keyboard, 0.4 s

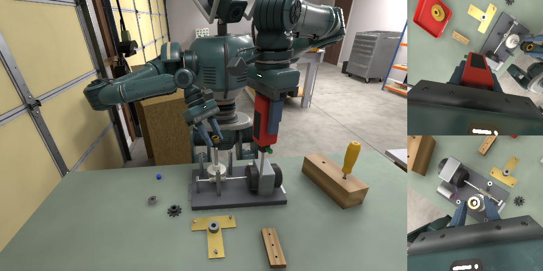R 12 336 565, 37 86 -35, -69 1 -73, 39. L 124 207 406, 0 100 -1, -28 1 96, 42. Base. Camera 526, -3 49 87, 100 6 0

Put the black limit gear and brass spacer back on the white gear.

R> d1 f51 x38 L> x10
